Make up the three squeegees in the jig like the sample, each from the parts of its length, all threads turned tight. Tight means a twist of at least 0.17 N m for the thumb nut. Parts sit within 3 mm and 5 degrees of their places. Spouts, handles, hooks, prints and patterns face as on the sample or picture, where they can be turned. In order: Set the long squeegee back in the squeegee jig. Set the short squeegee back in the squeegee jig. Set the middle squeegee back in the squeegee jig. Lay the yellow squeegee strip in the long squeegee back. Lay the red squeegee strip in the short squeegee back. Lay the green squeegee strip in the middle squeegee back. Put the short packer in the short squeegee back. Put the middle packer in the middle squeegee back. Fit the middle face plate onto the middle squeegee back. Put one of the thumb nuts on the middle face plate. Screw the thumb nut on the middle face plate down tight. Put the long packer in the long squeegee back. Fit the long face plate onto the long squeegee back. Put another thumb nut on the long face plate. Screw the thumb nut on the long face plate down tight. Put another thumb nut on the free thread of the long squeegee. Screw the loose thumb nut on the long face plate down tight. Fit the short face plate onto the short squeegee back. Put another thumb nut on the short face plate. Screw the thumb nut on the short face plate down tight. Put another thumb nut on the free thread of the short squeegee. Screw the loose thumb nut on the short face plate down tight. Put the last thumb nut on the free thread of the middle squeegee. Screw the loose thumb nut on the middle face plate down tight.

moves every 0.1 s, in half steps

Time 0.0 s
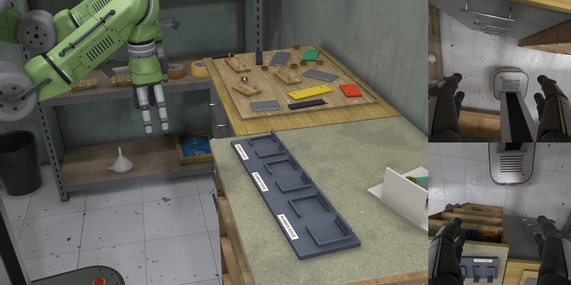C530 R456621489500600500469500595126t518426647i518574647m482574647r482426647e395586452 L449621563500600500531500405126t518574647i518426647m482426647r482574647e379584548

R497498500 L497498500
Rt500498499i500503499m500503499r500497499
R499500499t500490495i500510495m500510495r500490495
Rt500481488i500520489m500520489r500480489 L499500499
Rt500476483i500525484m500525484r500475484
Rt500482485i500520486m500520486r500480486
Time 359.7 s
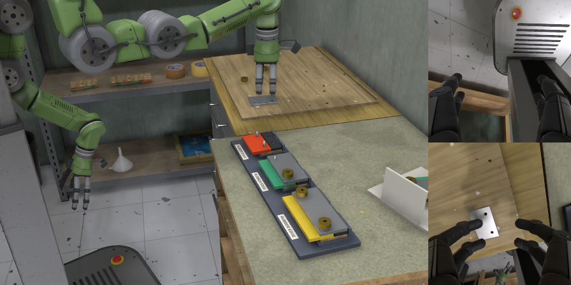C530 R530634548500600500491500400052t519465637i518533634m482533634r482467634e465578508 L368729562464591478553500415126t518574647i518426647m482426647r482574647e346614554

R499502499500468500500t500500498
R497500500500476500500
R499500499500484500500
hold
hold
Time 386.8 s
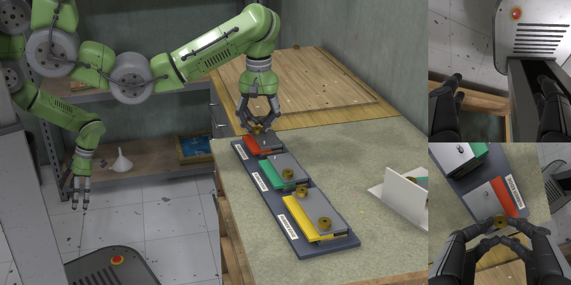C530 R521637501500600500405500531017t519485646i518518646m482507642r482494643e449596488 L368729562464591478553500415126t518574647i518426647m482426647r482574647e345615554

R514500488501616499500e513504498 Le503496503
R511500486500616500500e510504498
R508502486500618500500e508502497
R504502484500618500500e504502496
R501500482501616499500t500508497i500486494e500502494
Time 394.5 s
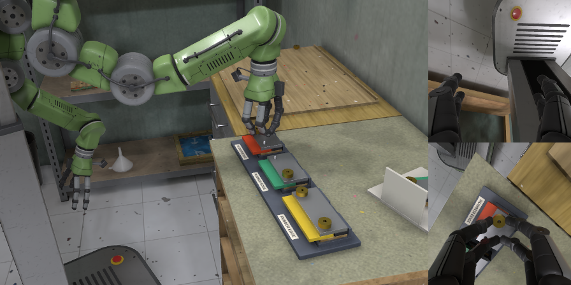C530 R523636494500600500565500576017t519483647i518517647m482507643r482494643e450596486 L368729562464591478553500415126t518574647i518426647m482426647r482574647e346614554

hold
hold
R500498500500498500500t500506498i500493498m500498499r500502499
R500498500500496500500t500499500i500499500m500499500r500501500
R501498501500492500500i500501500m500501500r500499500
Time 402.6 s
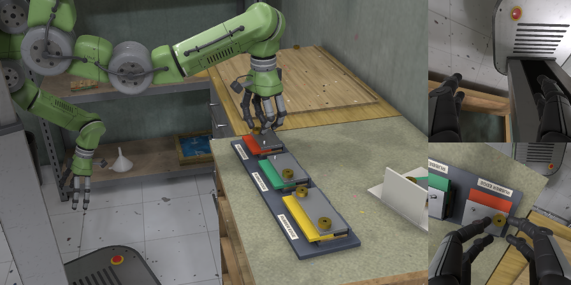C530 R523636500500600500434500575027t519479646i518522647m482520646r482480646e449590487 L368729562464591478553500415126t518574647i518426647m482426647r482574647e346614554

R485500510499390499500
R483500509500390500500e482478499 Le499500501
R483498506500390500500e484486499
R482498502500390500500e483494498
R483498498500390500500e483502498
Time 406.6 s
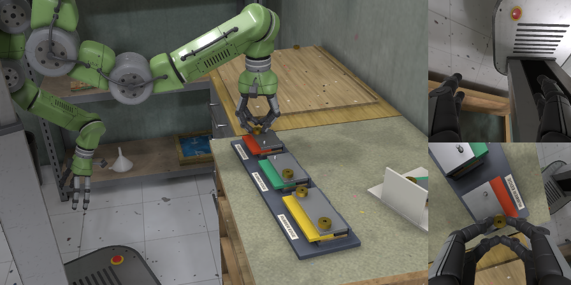C530 R521637501500600500404500529017t519484646i518517647m482507643r482494643e448596488 L368729562464591478553500415126t518574647i518426647m482426647r482574647e346614554

R514498494501612499500e514500500
R512498490501610499500e513500498
R510500487500610500500e510500498
R507500487500612500500e508500497
R505498486500612500500e504500496
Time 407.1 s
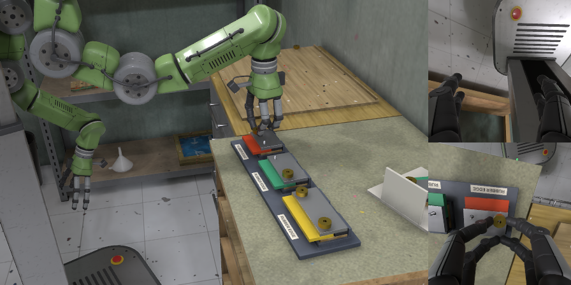C530 R524637498500600500472500596017t519483646i518517647m482507643r482494643e451596487 L368729562464591478553500415126t518574647i518426647m482426647r482574647e345615554

R501498484500612500500e500500494
R498498484500612500500e497502494
R495500485500606500500e494502494
R494500489500588500500e493500496
R494498492500566500500e494498497
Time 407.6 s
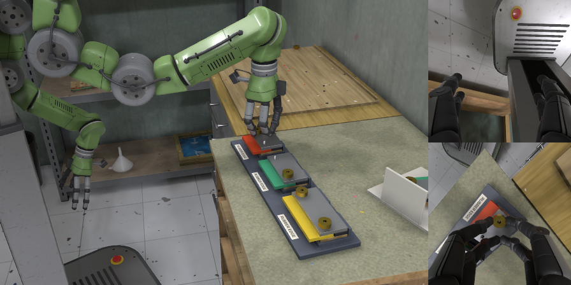C530 R523637494500600500557500582017t519483646i518517647m482507643r482494643e450597486 L368729562464591478553500415126t518574647i518426647m482426647r482574647e345615554

R496498496500538500500
hold
hold
R500500500500498500500t500508498i500489496m500497499r500503499
R500498500500496500500t500503499i500496499m500499500r500501500
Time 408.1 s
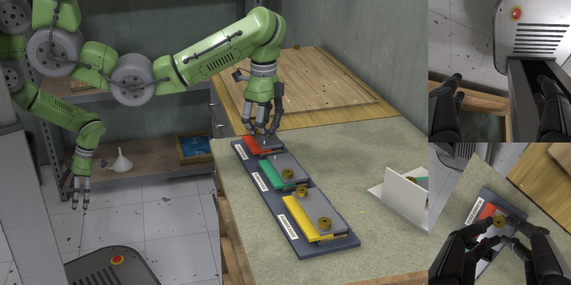C530 R523637494500600500565500576018t519483647i518517647m482507643r482494643e450597486 L368729562464591478553500415126t518574647i518426647m482426647r482574647e346614554

R500498500500492500500t500499500i500501500m500501500r500499500
R500498503500486500500i500501500m500501500r500499500
R502496504500470500500t500498500i500502500m500502500r500498500
R503496506499452499500t500498500i500502500m500503500r500497500
R502496510499426499500t500497499i500504500m500504500r500496500
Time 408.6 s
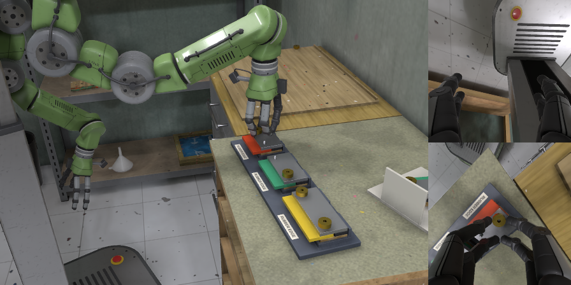C530 R524636495500600500542500591024t519480647i518520647m482509644r482491643e450595486 L368729562464591478553500415126t518574647i518426647m482426647r482574647e346614554

R502498516500404500500t500497499
R500496517500392500500t500499500i500502500m500506501r500494501
R498498517500390500500t500501500m500507502r500493502
R493498516500390500500m500507502r500492502
R492498514500390500500i500499499m500506502r500494502
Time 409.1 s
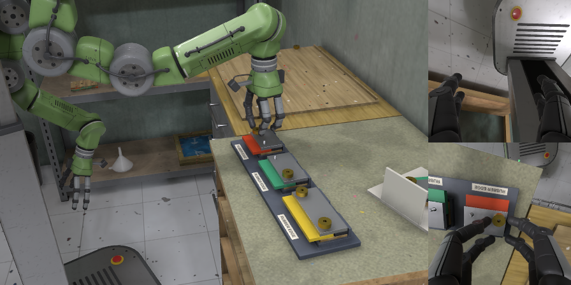C530 R523636499500600500450500586027t519479646i518522647m482518645r482483645e450591487 L368729562464591478553500415126t518574647i518426647m482426647r482574647e346614554

R489498512500390500500r500495501e486478500
R485500510500390500500m500503501r500497501e482476499 Le501498501
R482498508500392500500
R482500505500390500500e483494498
R482496502501390499500e483500498
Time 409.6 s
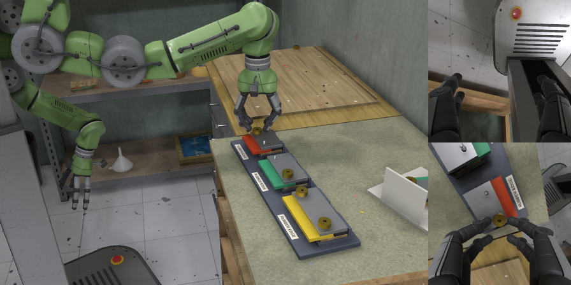C530 R520636501500600500400500506026t519479646i518521646m482521646r482479646e446586487 L368729562464591478553500415126t518574647i518426647m482426647r482574647e346614554

R482500499500390500500e483504498
R483498495500390500500e486504498
R486500492500390500500e487506496
R487500488500390500500e487504496
R487500488500390500500e490502496
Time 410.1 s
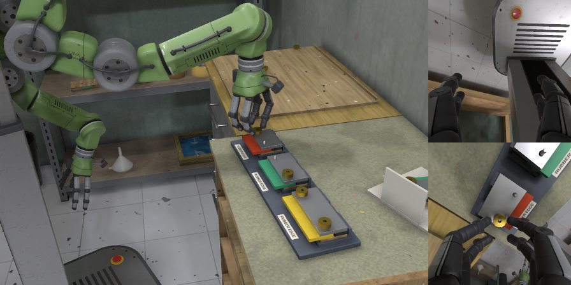C530 R516636500500600500439500420026t519479646i518521646m482521646r482479646e442587487 L368729562464591478553500415126t518574647i518426647m482426647r482574647e346614554

R490498485500390500500e491502497
R494500483500390500500e494502497
R497500483500390500500e497502497
R501502484500392500500e497498497
R502502486499410499500
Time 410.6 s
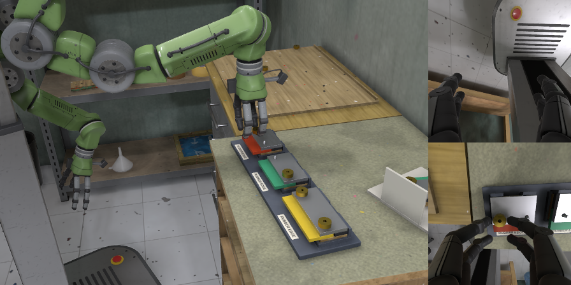C530 R515636496500600500531500405026t519479646i518521646m482521646r482479646e440588486 L368729562464591478553500415126t518574647i518426647m482426647r482574647e346614554

R503502491499436499500
R501502496500466500500
hold
R499498499500498500500
hold
hold
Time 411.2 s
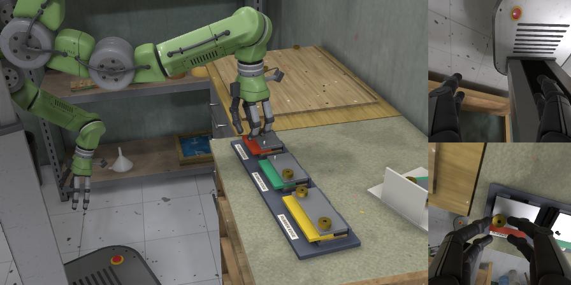C530 R516636495500600500551500414026t519479646i518521646m482521646r482479646e440586485 L368729562464591478553500415126t518574647i518426647m482426647r482574647e346614554

R499500501t500502500i500498500m500498500r500502500
Rt500505500i500496500m500495500r500504500
R499498501500502500500
Rt500504500i500496500m500495500r500504500
R497498500500504500500t500499500i500501500m500495500r500504500
R497500500500510500500r500504500
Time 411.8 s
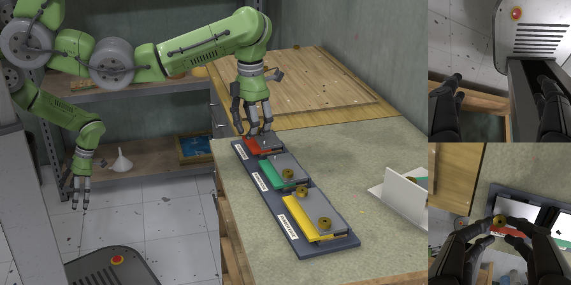C530 R516636495500600500550500413021t519482647i518519647m482515646r482484646e440586485 L368729562464591478553500415126t518574647i518426647m482426647r482574647e346614554

R497500503500526500500t500501500i500499500m500499500r500502500
R497498506500544500500t500506498i500493498m500496498r500504498
R497498511500572500500t500509497i500488496m500492496r500508496
R498500514500596500500t500511496i500485494m500489495r500511495
R499500516500608500500r500508497
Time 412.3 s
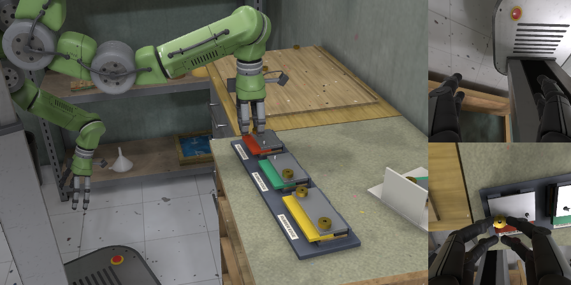C530 R515636497500600500502500400018t519484646i518518646m482507643r482492643e441589486 L368729562464591478553500415126t518574647i518426647m482426647r482574647e346614554

R502498516500610500500i500486495
R505498515500612500500
R509498514500612500500
R510498512500612500500
R513498510500610500500
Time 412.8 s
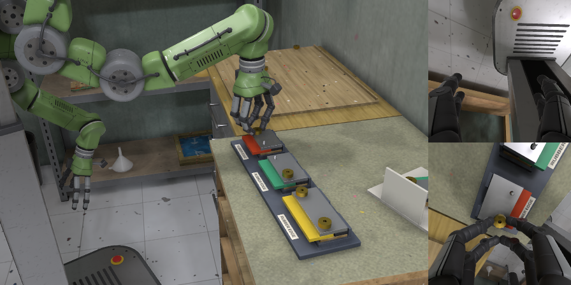C530 R517636501500600500417500444018t519484646i518518646m482506643r482493643e444594487 L368729562464591478553500415126t518574647i518426647m482426647r482574647e346614554

R513500507500610500500
R514500502500612500500e517508502
R514498500500612500500e516500501
R514498497500610500500e513498501
R514500494500610500500e511498500
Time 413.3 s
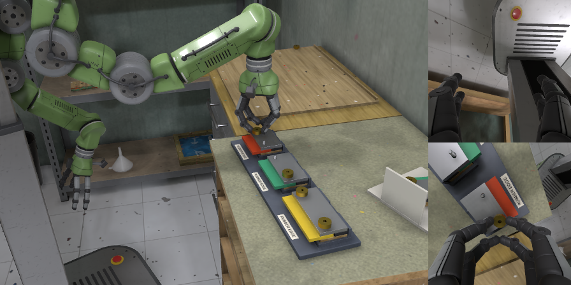C530 R521637501500600500408500538017t519484646i518518646m482506643r482493643e449596488 L368729562464591478553500415126t518574647i518426647m482426647r482574647e346614554

R511500491500612500500e511500500
R508498488500612500500e508500497
R507498487500612500500e506504497
R505500486500612500500e503502497
R501500484500612500500e498500496
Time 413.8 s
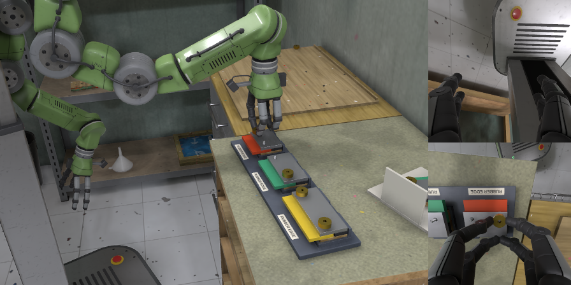C530 R524637498500600500482500598017t519484646i518517646m482506643r482493643e451596487 L368729562464591478553500415126t518574647i518426647m482426647r482574647e345615554

R498498484500610500500e496502496
R495500485500608500500e494504494
R494500489500590500500e493502496
R494498492500566500500e493498499
R496498496500536500500
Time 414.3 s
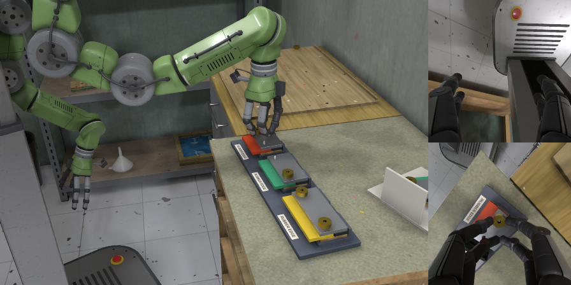C530 R523637494500600500561500579017t519483646i518517646m482506643r482493643e450596486 L368729562464591478553500415126t518574647i518426647m482426647r482574647e345615554

hold
R499500501
hold
Rt500507497i500491497m500497499r500503499
Rt500503499i500497499m500499500r500501500
R499498501500496500500t500499500i500501500m500501500r500499500
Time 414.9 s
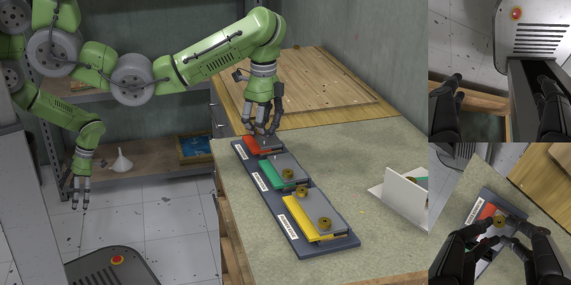C530 R523637494500600500565500576018t519483646i518517646m482506643r482493643e450596486 L368729562464591478553500415126t518574647i518426647m482426647r482574647e346615554

R499498501499492499500t500499500m500501500
R500498503499486499500t500498500i500502500m500502500r500498500
R502496504500470500500t500498500i500502500m500503500r500497500
R503494506500450500500t500497500i500503500m500503500r500496500
R504496510500424500500i500502500m500503500
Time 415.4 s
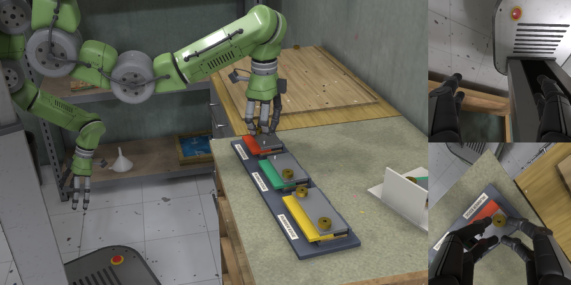C530 R524636495500600500541500591025t519479647i518520646m482510643r482489643e450595486 L368729562464591478553500415126t518574647i518426647m482426647r482574647e346615554

R502498516500400500500i500500499m500504501r500496501
R500498517500388500500t500501500i500499500m500508502r500493502
R496498516500386500500t500501500i500500501m500508503r500493503
R493498516500386500500i500501501m500507502r500493502
R490498516501386499500m500505501
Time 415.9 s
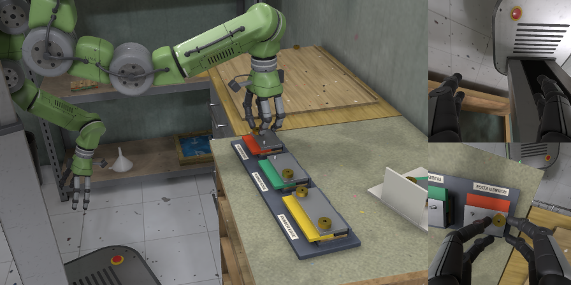C530 R523636499500600500446500584026t519479647i518521647m482518646r482481646e450591487 L368729562464591478553500415126t518574647i518426647m482426647r482574647e346615554

R486500512501386499500m500503501r500497501
R483500509500386500500e482476499 Le500498500
R482498508500386500500e482478499
R482498505500386500500e482490499
R483500500500386500500e483504498
